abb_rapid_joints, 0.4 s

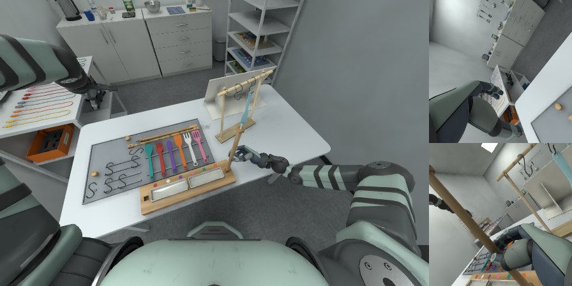R joints 77 53 46 102 -45 -29 -19, 417 -72 180, -36 93 3, 93 36 3, 11, tips 13 28 104, 20 51 105, 6 51 105, -8 36 47. L joints 153 18 -3 95 34 -5 -13, 563 451 352, 2 31 -95, -87 -47 -17, 65, tips 13 0 105, 20 -78 106, 6 -79 106, -8 -34 55. Torso joints 726. Base. Head 0 55. Camera 127 0 698, 57 0 -82, 0 -100 0
T_ROB_R: MoveAbsJ [77.3,52.6,46.5,101.9,-45.0,-29.3,-19.1], vmax, fine, tool0;
T_ROB_R: g_MoveTo 10.6;
T_ROB_R: Set_thumb [12.7,27.7,104.4];
T_ROB_R: Set_index [19.9,50.9,104.7];
T_ROB_R: Set_middle [6.4,50.9,104.8];
T_ROB_R: Set_ring [-8.1,35.7,46.9];
T_ROB_L: MoveAbsJ [153.4,18.1,-3.4,95.1,34.4,-5.2,-12.8], vmax, fine, tool0;
T_ROB_L: g_MoveTo 65.4;
T_ROB_L: Set_thumb [12.5,-0.4,104.5];
T_ROB_L: Set_index [20.2,-78.0,105.6];
T_ROB_L: Set_middle [5.5,-78.7,105.6];
T_ROB_L: Set_ring [-8.4,-33.8,55.1];
Set_torso [725.6];
Set_base [0.0,0.0,0.0];
Set_head [0.1,55.0];

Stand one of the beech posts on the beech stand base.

T_ROB_R: MoveAbsJ [77.0,52.1,46.5,101.4,-45.0,-29.2,-19.1], vmax, fine, tool0;
T_ROB_R: g_MoveTo 0.0;
T_ROB_R: Set_thumb [13.5,44.2,98.4];
T_ROB_R: Set_index [18.8,44.3,102.3];
T_ROB_R: Set_middle [4.7,41.3,100.2];
T_ROB_L: g_MoveTo 65.2;
T_ROB_L: Set_thumb [12.4,-0.5,104.5];
T_ROB_L: Set_index [20.2,-77.8,105.7];
T_ROB_L: Set_middle [5.5,-78.8,105.5];
T_ROB_L: Set_ring [-8.3,-33.8,55.2];
Set_base [0.1,0.3,0.0];
